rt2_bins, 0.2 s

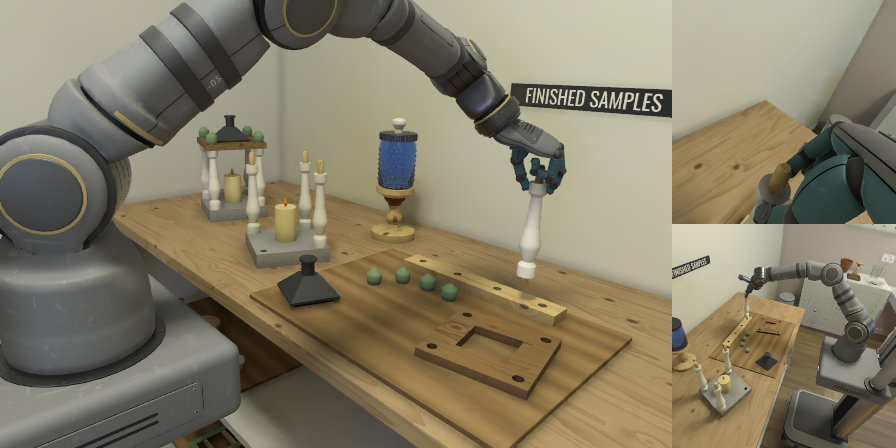R 665 -132 1037, 41 10 -91, 23 -97 0, 12, tips 13 23 104, 13 56 105, 6 38 53. Base. Camera -38 -480 1199, 63 72 -30, 76 -65 2

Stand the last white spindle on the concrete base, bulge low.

0 113 163 133 128 129 142 255 128 128 128 128 128 128 128 128 128 128 128 128
